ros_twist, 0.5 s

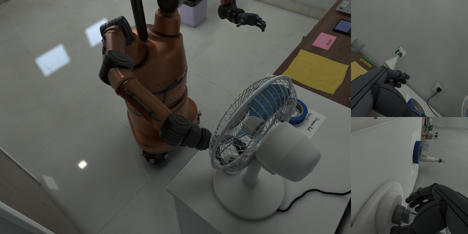R 720 -335 395, 71 -9 -70, 23 97 10, 47, tips 12 10 104, 17 69 105, 3 69 105, -11 70 102. L 458 185 493, 48 -87 13, -87 -49 -7, 81, tips 13 10 103, 18 -89 104, 3 -89 105, -11 -90 102. Camera 867 -706 1094, -44 44 -78, 76 65 -7

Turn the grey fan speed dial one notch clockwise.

right_twist: {linear: {x: 0.000, y: 0.000, z: 0.000}, angular: {x: 0.00, y: 0.00, z: 0.00}}
right_gripper: {position: 0.034}
right_thumb: {thumb_x: 0.000, thumb_y: 0.014, thumb_z: 0.000}
right_index: {index_x: 0.000, index_y: -0.017, index_z: 0.000}
right_middle: {middle_x: 0.000, middle_y: -0.016, middle_z: 0.000}
right_ring: {ring_x: 0.000, ring_y: -0.016, ring_z: 0.000}
left_twist: {linear: {x: 0.000, y: 0.000, z: 0.000}, angular: {x: 0.00, y: 0.00, z: 0.00}}
left_gripper: {position: 0.081}
left_thumb: {thumb_x: 0.000, thumb_y: 0.000, thumb_z: 0.000}
left_index: {index_x: 0.000, index_y: 0.000, index_z: 0.000}
left_middle: {middle_x: 0.000, middle_y: 0.000, middle_z: 0.000}
left_ring: {ring_x: 0.000, ring_y: 0.000, ring_z: 0.000}
